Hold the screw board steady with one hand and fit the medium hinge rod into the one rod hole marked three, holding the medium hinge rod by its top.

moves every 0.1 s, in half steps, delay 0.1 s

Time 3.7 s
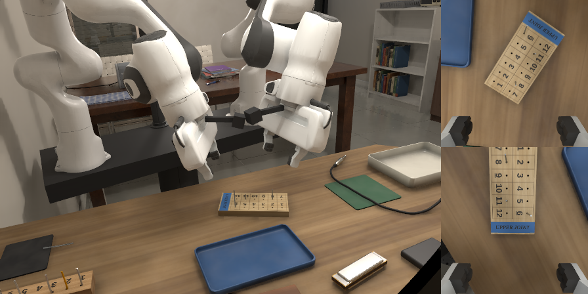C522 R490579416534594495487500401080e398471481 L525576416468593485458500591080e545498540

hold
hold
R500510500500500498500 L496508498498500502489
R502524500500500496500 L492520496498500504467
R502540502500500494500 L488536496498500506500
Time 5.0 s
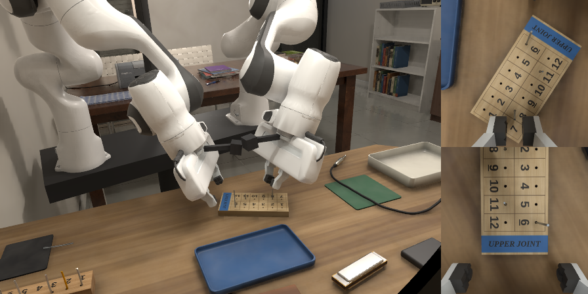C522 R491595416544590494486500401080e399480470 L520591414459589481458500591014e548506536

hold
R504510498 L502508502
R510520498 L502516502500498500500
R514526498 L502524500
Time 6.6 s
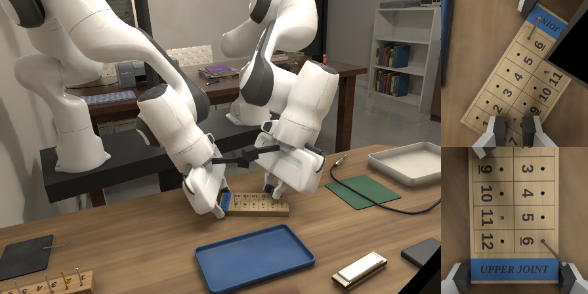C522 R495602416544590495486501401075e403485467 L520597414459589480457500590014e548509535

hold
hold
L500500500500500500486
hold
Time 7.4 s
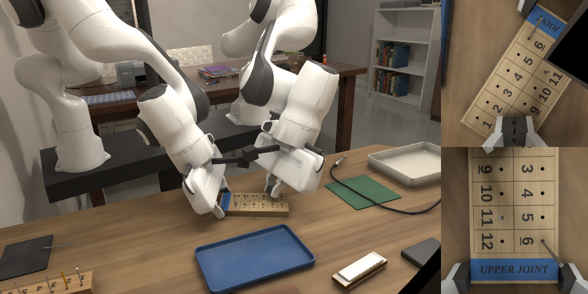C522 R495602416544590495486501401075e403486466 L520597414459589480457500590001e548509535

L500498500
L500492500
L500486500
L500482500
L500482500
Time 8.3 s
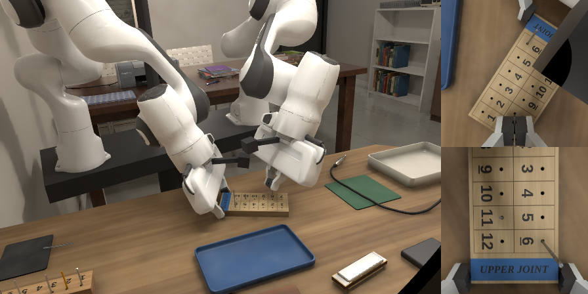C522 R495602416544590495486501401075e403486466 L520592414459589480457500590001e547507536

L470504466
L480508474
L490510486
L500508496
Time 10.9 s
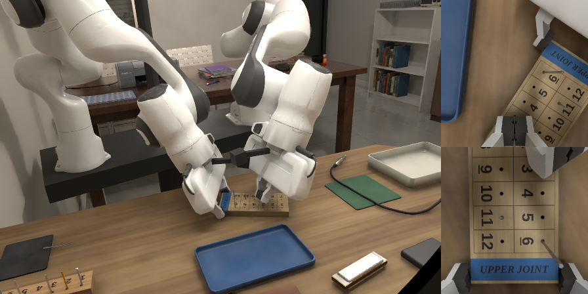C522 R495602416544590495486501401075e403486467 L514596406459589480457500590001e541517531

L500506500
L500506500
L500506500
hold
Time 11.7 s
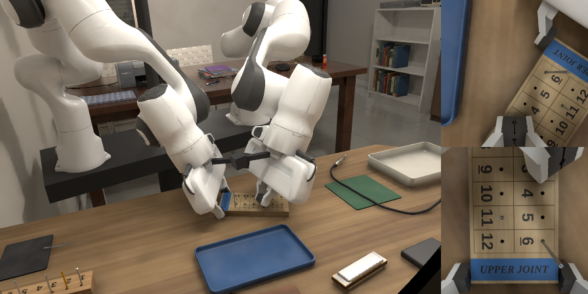C522 R495602416544590495486501401075e403486467 L514597406459589480457500590001e541518531

hold
hold
hold
L500498500
L500490500
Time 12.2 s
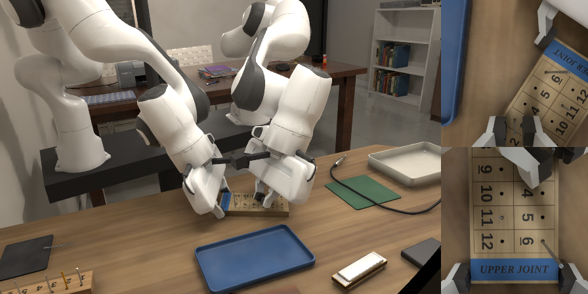C522 R495602416544590495486501401075e403486467 L514597406459589480457500590014e541518531

R500500500500500500510 L500480500
L500470500
L500466500
L502462500
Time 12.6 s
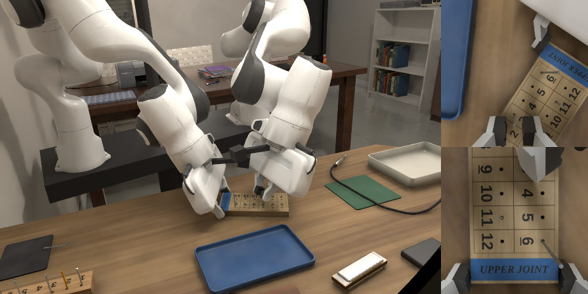C522 R495602416544590495486501401075e403486467 L514593407459589480457500590014e542516531

L506462502
L512462506
R498496500 L520460510
R496488502 L528460514
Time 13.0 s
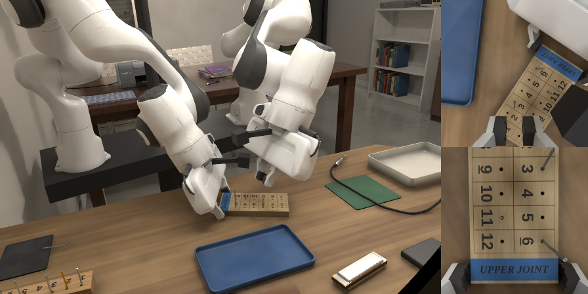C522 R495602416544590495486501401080e403486467 L516584407459589480457500590014e543511533

R490476502 L530462514
R482458502 L524470512
R472442502 L512480508
R468430504 L504492504
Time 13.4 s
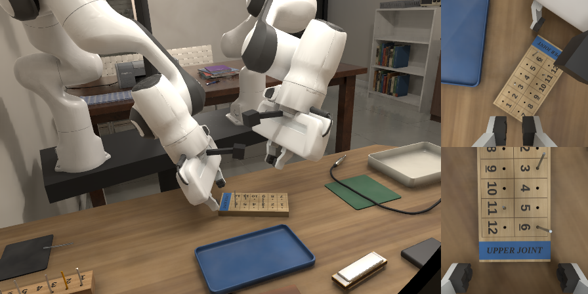C522 R491595416544590494486501401080e400481469 L521577410459589480457500590014e546504536

R468432504
R474446502 L502500500
R482464504
hold
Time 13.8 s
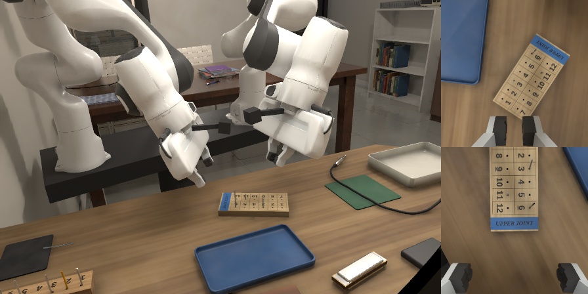C522 R486582417544590494486500401080e392472476 L522576410459589480457500590014e546503537

R498496500
hold
hold
hold
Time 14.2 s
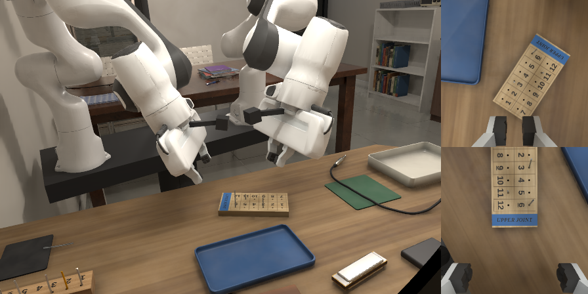C522 R485581417544590495486501401080e391471477 L522576410459589480457500590014e546503537

R500500500
hold
hold
hold
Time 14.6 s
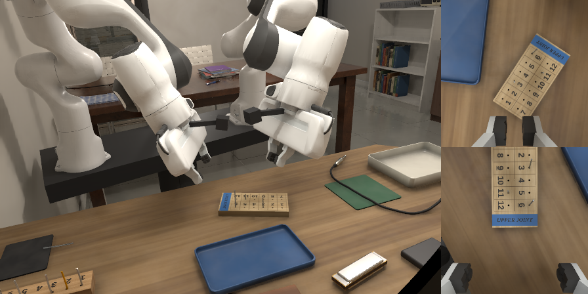C522 R485581417544590495486501401080e391471477 L522576410459589480457500590014e546503537

hold
hold
hold
hold
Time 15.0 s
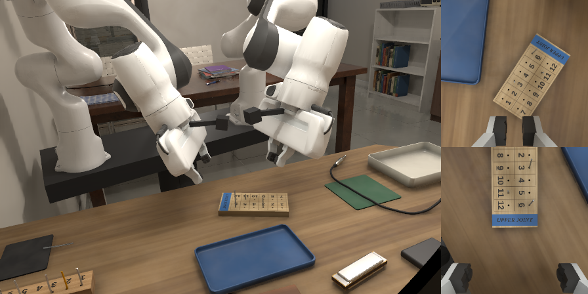C522 R485581417544590495486501401080e391471477 L522576410459589480457500590014e546503537

done
